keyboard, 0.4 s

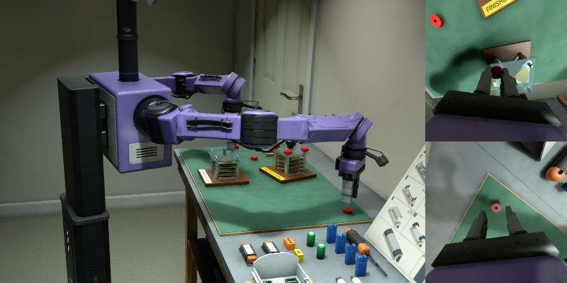R 411 607 1405, 0 100 0, -53 0 -85, 42. L 74 555 1714, 0 100 0, -15 0 -99, 23. Base. Camera 673, 0 30 95, 100 -2 0

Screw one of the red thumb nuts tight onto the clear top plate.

L> d1 w1 e38 x10
